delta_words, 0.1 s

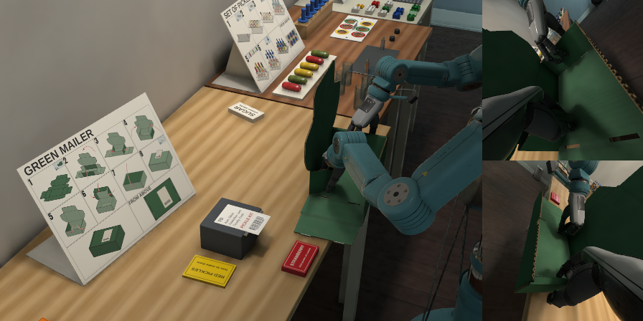R 346 1014 1609, 4 100 7, -83 8 -56, 37, tips 16 22 127, 22 66 124, 4 83 124. L 227 1044 1443, -18 98 -1, 8 0 -100, 0, tips 19 -38 124, 20 -51 124, 4 -48 122. Base. Camera 1912, 0 55 83, 100 0 0

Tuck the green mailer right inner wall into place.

R left 4 down 4 away 5 tipaway 1 ccw 7 tipleft 1 close 27t501517493i498477494m501485499 L down 6 near 2t505474489i500520489m500505497 B500500500
